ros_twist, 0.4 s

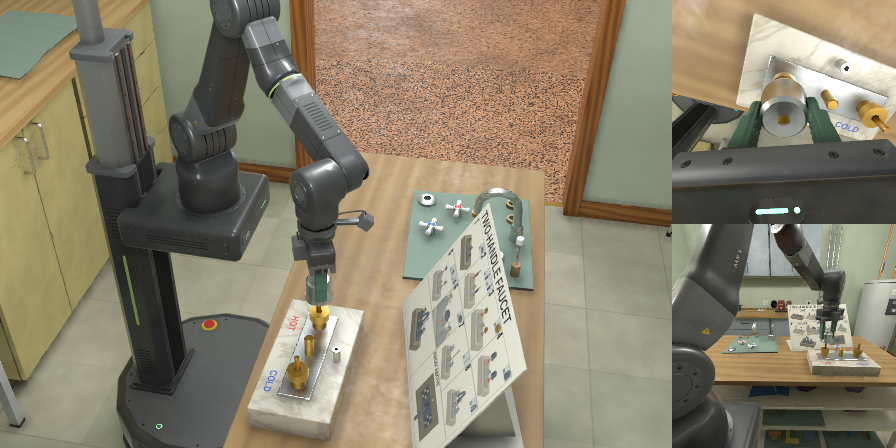R 422 -383 161, 0 0 -100, 39 -92 0, 47. Base. Camera 710 -1483 1171, -18 77 -61, 98 22 0

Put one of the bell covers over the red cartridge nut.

twist: {linear: {x: 0.003, y: -0.001, z: -0.084}, angular: {x: 0.00, y: 0.00, z: 0.00}}
gripper: {position: 0.037}
cmd_vel: {linear: {x: 0.000, y: 0.000}, angular: {z: 0.000}}
